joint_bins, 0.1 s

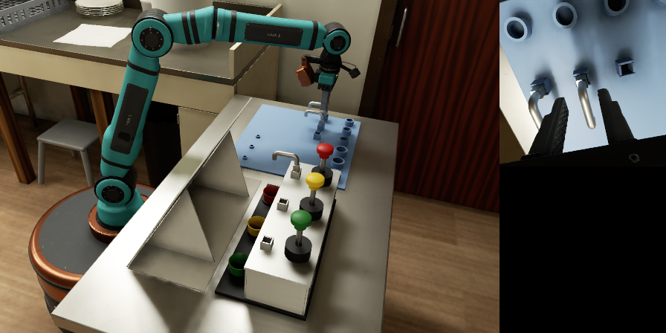R joints 12 14 81 0 84 -157, 790 -152 108, 0 0 -100, -57 -82 0, 34. Base. Camera 192 -1305 748, 23 78 -58, 96 -26 3

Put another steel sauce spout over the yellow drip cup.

128 128 128 128 127 128 79 128 128 128
